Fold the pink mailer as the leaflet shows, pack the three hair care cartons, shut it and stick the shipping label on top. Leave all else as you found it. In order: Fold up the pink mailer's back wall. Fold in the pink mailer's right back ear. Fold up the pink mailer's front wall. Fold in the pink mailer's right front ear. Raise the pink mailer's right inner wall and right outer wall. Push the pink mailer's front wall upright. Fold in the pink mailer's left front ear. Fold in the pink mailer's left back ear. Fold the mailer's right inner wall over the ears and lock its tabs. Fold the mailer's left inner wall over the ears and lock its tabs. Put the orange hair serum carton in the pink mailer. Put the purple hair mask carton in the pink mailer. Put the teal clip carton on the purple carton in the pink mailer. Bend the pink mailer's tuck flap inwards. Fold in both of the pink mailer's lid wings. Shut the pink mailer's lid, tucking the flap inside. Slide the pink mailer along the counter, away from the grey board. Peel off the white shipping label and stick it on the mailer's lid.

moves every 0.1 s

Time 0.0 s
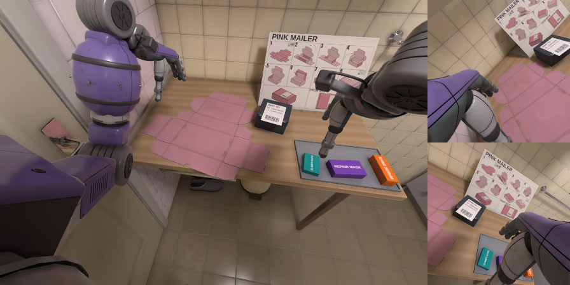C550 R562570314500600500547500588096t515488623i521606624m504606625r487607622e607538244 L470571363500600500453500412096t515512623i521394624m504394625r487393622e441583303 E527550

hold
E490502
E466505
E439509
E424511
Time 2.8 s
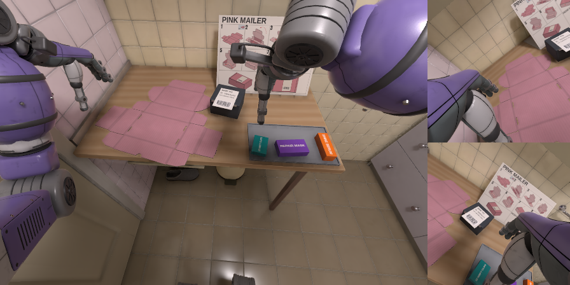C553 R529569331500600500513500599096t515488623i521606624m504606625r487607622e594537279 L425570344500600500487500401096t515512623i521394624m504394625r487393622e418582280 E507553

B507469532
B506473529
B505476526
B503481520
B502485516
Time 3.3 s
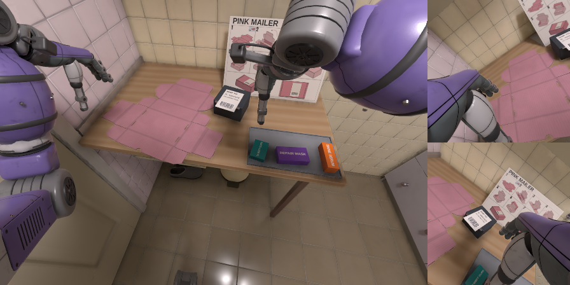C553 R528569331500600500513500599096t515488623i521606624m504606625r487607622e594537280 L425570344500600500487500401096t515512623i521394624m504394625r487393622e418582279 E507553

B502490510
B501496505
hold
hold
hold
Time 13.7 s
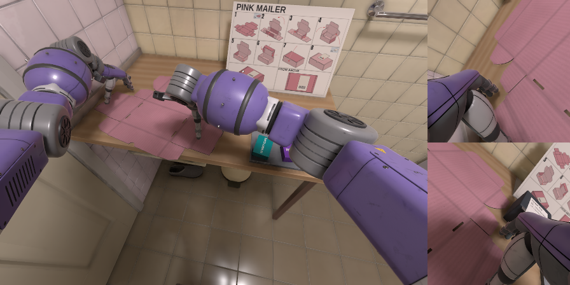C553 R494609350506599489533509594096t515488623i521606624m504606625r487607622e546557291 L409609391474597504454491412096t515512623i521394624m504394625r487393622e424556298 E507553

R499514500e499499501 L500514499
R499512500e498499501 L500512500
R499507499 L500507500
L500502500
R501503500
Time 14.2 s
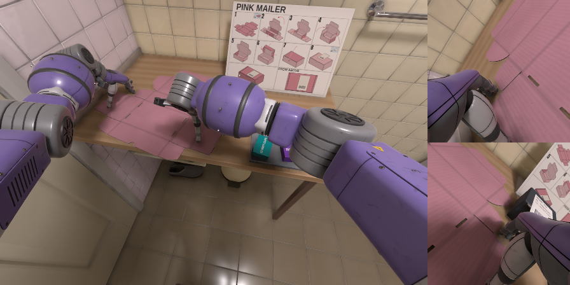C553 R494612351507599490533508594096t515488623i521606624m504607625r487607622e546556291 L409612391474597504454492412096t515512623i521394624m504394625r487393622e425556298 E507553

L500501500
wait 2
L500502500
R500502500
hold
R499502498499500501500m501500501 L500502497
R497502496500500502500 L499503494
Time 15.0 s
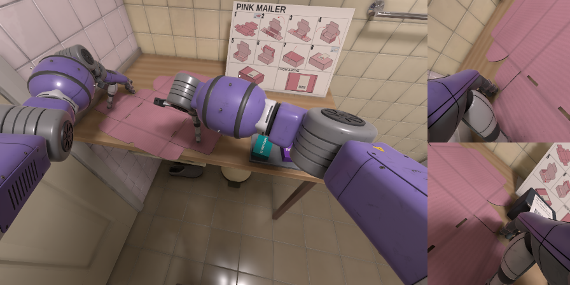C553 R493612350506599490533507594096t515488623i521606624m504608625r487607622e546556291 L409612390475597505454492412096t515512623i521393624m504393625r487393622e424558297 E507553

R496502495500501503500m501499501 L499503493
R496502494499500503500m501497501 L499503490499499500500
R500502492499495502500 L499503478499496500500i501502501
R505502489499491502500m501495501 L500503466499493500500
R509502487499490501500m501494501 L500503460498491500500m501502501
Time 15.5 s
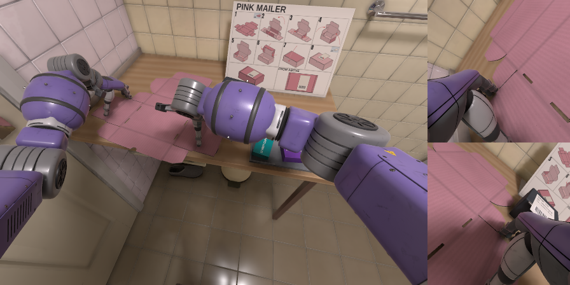C553 R494612346504600492525507596096t515488623i521606624m505609625r487607622e551558290 L409613379475597504460493408096t515512623i521393624m504392625r487393622e418571286 E507553

R510502486498490500500m500493501 L500503458498490500500
R510502486498490500500 L500503459498491500500m501503501
R509502485499490500500m499495501 L499503460498491500500i501502501
R505502485499493500500 L499503463498493500500
R501502486 L498503468498495500500i501503501m501504500
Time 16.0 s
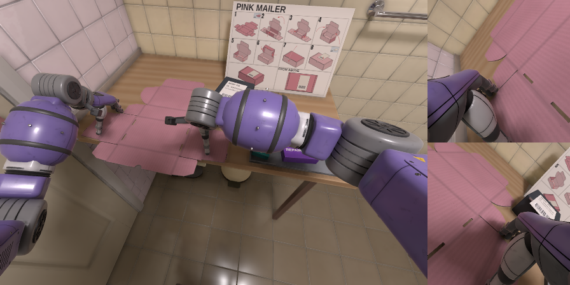C553 R498612339505600493510507599096t515488623i521606624m504606625r487607622e562559288 L408612359475597500475493403096t515512623i521394624m504393625r487393622e410583267 E507553

R499502491498499500500 L498503481498497500500
L499503492
hold
Rm500497501
Rt500502501i500497501m500495501r500497500 Lm500501501
R500502499499499499500t500508501i500492501m500491500r500492500 L500503495
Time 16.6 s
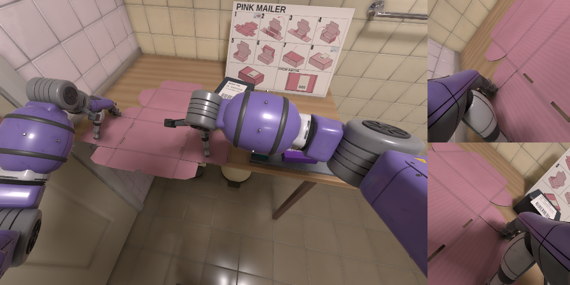C553 R497612337505600492510507599096t515489623i521605624m504605625r488605622e563560288 L408612355475597499477493403096t515512623i521393624m504394625r487393622e408585263 E507553

R499502499499499498500t500512501i500492501m500488500r500488500 L499503492498499500500i500504502
R499502498498499497500t500513501i500501500m500489500r500488500 L498503490
R500500498498498497500m500488500r500488500 L498501490498499501500
R503489504498499501500m500493500r500489500 L498492494
R505476510499502505500t500503498m500502500r500495500 L501482498499500499500
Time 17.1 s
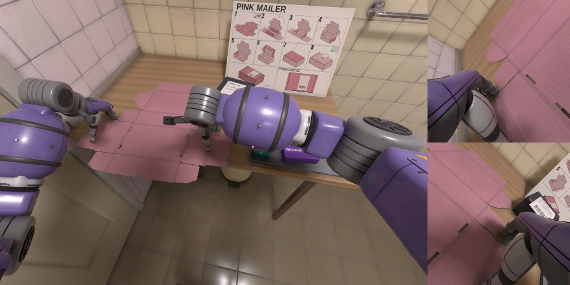C553 R498608338506599491508508599079t515503625i521606624m504588625r488586622e563558288 L408610351474597498478492403096t515512623i521399626m504395626r487393622e407585259 E507553

R507476513499503510500t500504499i500499500m500502500r500501500 L509480498501503497500i500498499m500499499
R507484513499503513500t500505501i500494502m500495500r500505500 L517486493501505496500i500496498
R508487513500504514500t500501500i500498501m500498500r500498500e518499495 L521489491502505495500
R507487513500505515500t500503500i500496500m500495500e517499495 L523490491502505495500i500495498m500499500
R507488512499505515500t500501500i500492500m500496500 L523491491502506495500
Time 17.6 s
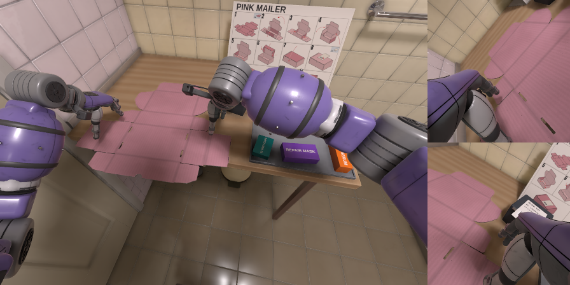C553 R501599345481598491513512598069t515509625i521598627m504587626r488585622e571557287 L418602347482598503469497405096t515512623i521399626m504394625r487393622e407586258 E507553

R507490512500504514500t500502500i500493499 L521492491502506495500
R504494508500502508500i501496499 L512495494501503496500
R501498503500501503500i501494499 L505499498500501498500
Rt500501500i501500500m500499500
Rt500514499i500494500m500496499
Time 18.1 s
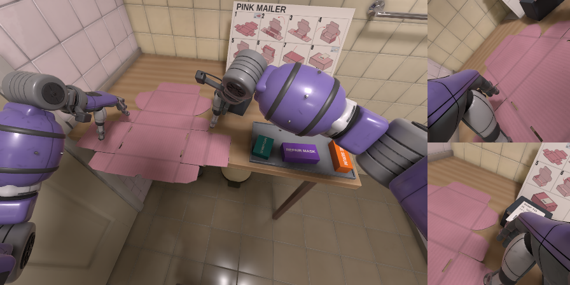C553 R502597348470595491515513598061t515510625i522590626m504583626r488584622e575558285 L423601345487599505465500406096t515512623i521399626m504394625r487393622e407587257 E507553

R501500500499500501500t499500500i500499500m500500499 L502500498
R502498500496503506500t500498500i499497500m500501500 L515503487501501500500
R504496500493506511500t500493500i500497500 L529507475501502500500e510515480
R505495499492507513500 L536509469501502499500
R505495500491507514500 L536509469501502499500
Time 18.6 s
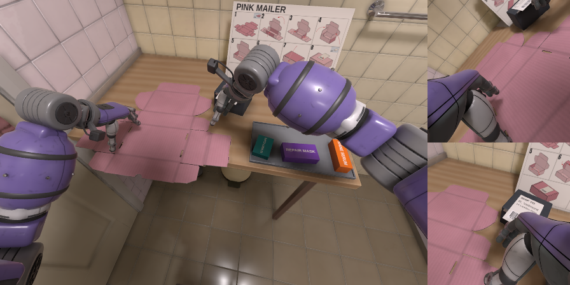C553 R503595348454588485520526594059t515510625i521584626m504583625r488584622e577559283 L435604335488599507463502407096t515512623i521399626m504394625r487393622e411592250 E507553

R505496501491507514500i500499500 L535510470501502500500
R505496500491507513500 L531512474501502500500
R505496500491507513500 L521520482501501499500
R506496501491507514500 L511526490502501498500
R506497500491507514500 L503518496505500498500
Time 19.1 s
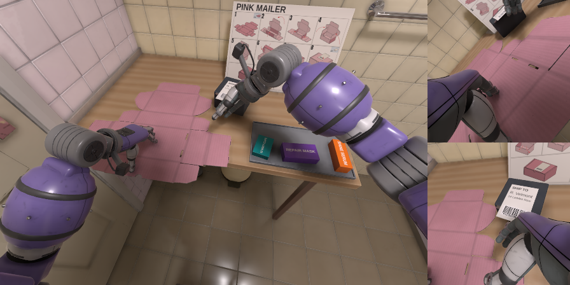C553 R505592348431569479522548585059t515510624i521584626m504583625r488584622e580563280 L447613325489599512460507408096t515512623i521399626m504394625r487393622e416597236 E507553

R505497500492507514500 L500508498507500499500
R503501501492508513500e506507493 L500505498508500499500i500494498
R502505501493509512500 L499505498508500499500
R501509501494511512500 L499505498508500499500i501493498
R500511502494512513500 L499505499509500498500
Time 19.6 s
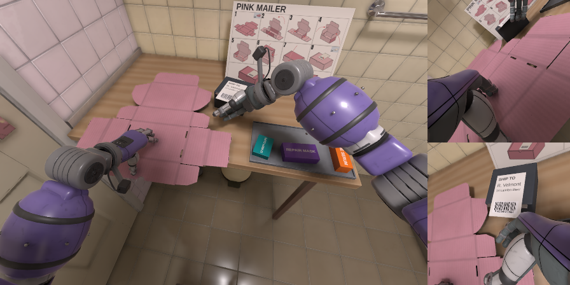C553 R506593348413547485522564574059t515510624i521584626m504583625r488584622e583568275 L447614324492596527461522411096t514512623i521393624m504393625r487393622e417598225 E507553

R499511502495512512500 L499505499508500498500t502500500
R499512502495512512500 L499505499508500499500i500501500
R499512502495511512500 L499505499508500499500i500502501m499500501
R500512502494512512500 L500506499508500499500m499501501
R500511501494512512500 L499506500508500499500
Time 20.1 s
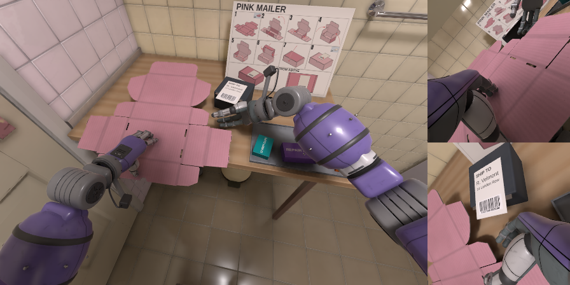C553 R505599350403525502521576561059t515510624i521584626m504583625r488584622e583576268 L447616324494590543461537416096t514512623i521393624m503393625r487393622e419598215 E507553

R497510502495510511500 L499505500508500499500
R486507505497504507500 L499504500505499499500
R475503509499497503500 Lt502499500m500501500
R470502510500493500500
R469501510500492500500 Lm500501500
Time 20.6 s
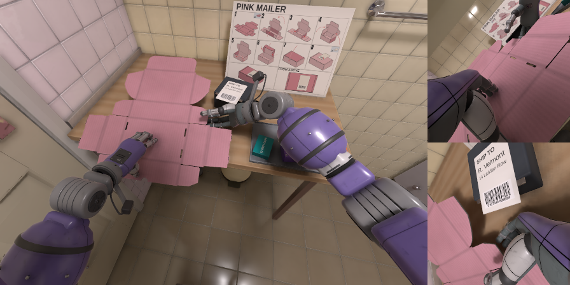C553 R494601353401517501514580558059t515510624i521584626m504583625r488584622e575579270 L447616324495587548462543418096t515513622i521393624m504393625r487393622e421597210 E507553

R469501510500493500500 Lt502499500
R469501510500493499500 Lm500502500
R469501510500493499500 Li499501500
R472501509501493500500 L500502501498500500500t503497501
R483500505 L500500502493500501500t503496502
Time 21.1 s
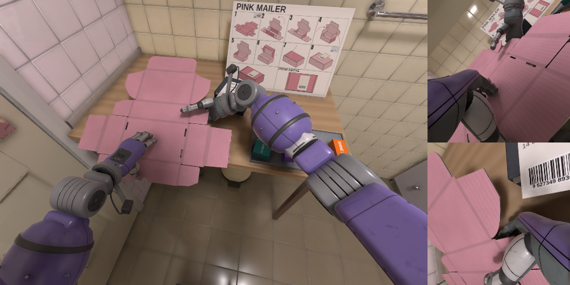C553 R478601358402516487505580560059t515510624i521584626m504583625r488584622e558574280 L447616324495588547462542417096t515512622i521394624m504392625r487393622e421597211 E507553

R494500502500499500500 L500498503486500502500t503495502i500501501
L500496504483500503500t502496501m501503501e495504534
L500496504482500503500
L500497504483500503500
Ri500498499 L500498504482500504500t499502500
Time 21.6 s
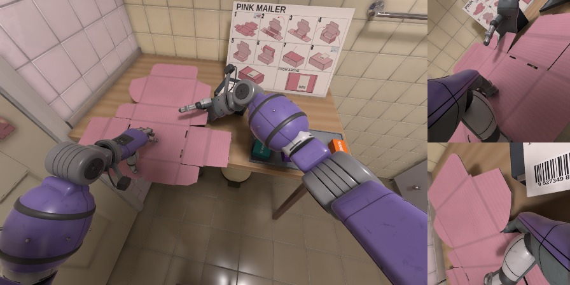C553 R478602358402516487506580560060t515510624i521586626m504583625r488584622e556574281 L447613324490597521460515410096t517508624i521396625m504395625r487393622e418599227 E507553

L500499504481500504500t498504499
L500501504482499504500t498504499
Ri500495500 L499508502486499504500i501497499m501500502
R500498500501500500500i500494500 L499515500491500503500
R501494496506497503500i500493500 L499516499m500499502
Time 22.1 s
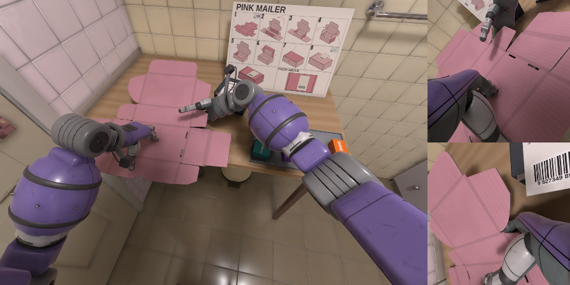C553 R478601358402516487505579561062t515510624i521588625m504585626r488584622e556574281 L447612326485599505460499408096t515512623i521395625m504396624r487393622e417597242 E507553

R501490492511494507500i500491500 Li500497499m500498503
R500491490514493507500e511510490 L498515499
R500492490515491505500i500490500m500496500r500499500e509508492 Lm501497503
R500494491514490504500m501495499
R501496492514490503500i501491500m501494499r500496500 Li500501500m501495502
